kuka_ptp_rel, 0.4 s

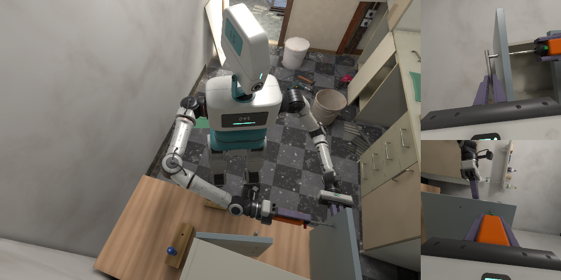R joints 89 18 -106 81 -126 -20 -54, 564 183 325, 25 97 0, 0 0 100, 42. L joints -3 38 -1 102 -4 11 -136, 597 333 256, 93 -26 26, -28 -96 2, 11. Torso joints 393. Base. Camera 761 -130 1187, -56 -3 -83, 4 100 -6

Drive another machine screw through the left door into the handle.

R: GRIP(31.8)
L: GRIP(0.0)
